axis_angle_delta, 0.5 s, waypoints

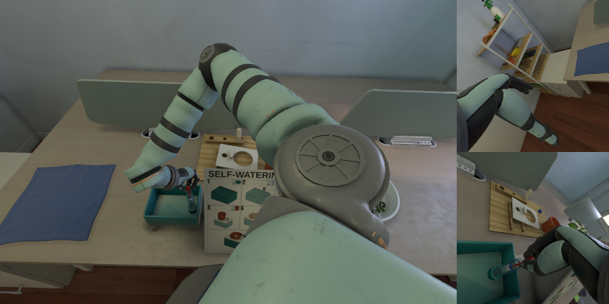R 355 -276 915, -1 0 -100, -18 -98 0, 4, tips 13 30 104, 18 44 104, 3 48 105. L 385 411 1392, 0 0 -100, -100 0 0, 81, tips 13 10 103, 18 -89 104, 3 -90 105. Base. Head -54 48. Camera 55 -63 1485, 38 -54 -75, -81 -59 3

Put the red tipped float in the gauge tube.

right position: 0.0 0.0 -2.1; rotation: 0.47 -0.84 0.27 0.3; gripper: 0.0; thumb: 0.0 1.0 -0.3; index: -0.1 -0.4 -0.1; middle: 0.0 -0.6 -0.3
left position: 0.0 0.0 0.0
base: 0.0 0.0 0.0
head: 0.1 0.0
